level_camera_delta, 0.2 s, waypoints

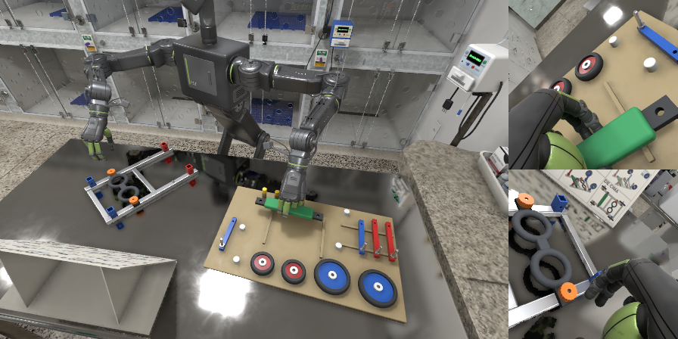R -554 636 757, 0 100 -2, -18 -2 -98, 44, tips 15 17 124, 24 76 125, 6 76 125, -10 41 66, -22 39 60. L 106 664 525, 1 100 0, 29 -1 96, 34, tips 15 -20 124, 24 -69 125, 6 -69 125, -10 -40 58, -21 -40 53. Base. Camera 725, 1 69 73, 100 -1 0

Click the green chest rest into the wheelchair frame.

R500500500500500500501t500500500i500500500m500500500r500500500l500500500 L347472554500517500485t503471491i499515496m500515495r499498498l500498498 B500500500
